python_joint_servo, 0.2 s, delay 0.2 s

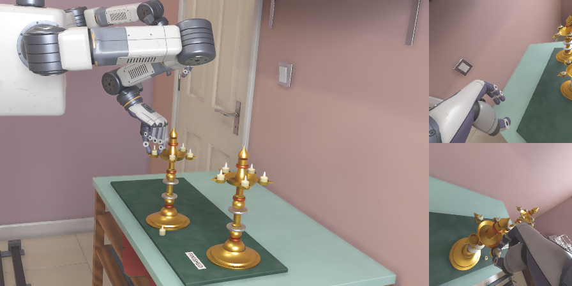R joints 98 11 -117 129 67 -104 159, 383 -74 1042, 4 -7 -100, 77 -64 7, 7, tips 15 31 125, 15 63 126, 7 44 65, -10 42 57, -22 41 52. L joints 104 60 -88 112 86 -66 26, 538 200 1233, 0 0 -100, -87 50 0, 36, tips 15 -21 125, 24 -72 126, 6 -73 126, -10 -40 66, -22 -39 60. Torso joints 825. Base. Camera -83 -1474 1440, 41 88 -24, 91 -40 8
right.servo_j([1.716, 0.187, -2.036, 2.244, 1.170, -1.823, 2.767])
right.gripper.move(0.007)
right.move_thumb(0.015, 0.031, 0.125)
right.move_index(0.015, 0.063, 0.126)
right.move_middle(0.007, 0.044, 0.065)
right.move_ring(-0.010, 0.042, 0.057)
right.move_little(-0.022, 0.041, 0.052)
left.servo_j([1.808, 1.040, -1.543, 1.961, 1.503, -1.147, 0.454])
left.gripper.move(0.036)
left.move_thumb(0.015, -0.021, 0.125)
left.move_index(0.024, -0.072, 0.126)
left.move_middle(0.006, -0.073, 0.126)
left.move_ring(-0.010, -0.040, 0.066)
left.move_little(-0.022, -0.039, 0.060)
torso.move(0.825)
base.move(0.000, 0.000, 0.000)

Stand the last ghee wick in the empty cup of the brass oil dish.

right.servo_j([1.715, 0.186, -2.036, 2.244, 1.169, -1.823, 2.768])
right.gripper.move(0.013)
right.move_thumb(0.015, 0.027, 0.125)
right.move_index(0.015, 0.067, 0.126)
right.move_middle(0.007, 0.041, 0.070)
right.move_ring(-0.010, 0.041, 0.061)
right.move_little(-0.022, 0.040, 0.055)
left.gripper.move(0.037)
left.move_thumb(0.016, -0.021, 0.125)
left.move_index(0.024, -0.073, 0.126)
left.move_middle(0.006, -0.072, 0.126)
left.move_little(-0.021, -0.039, 0.059)
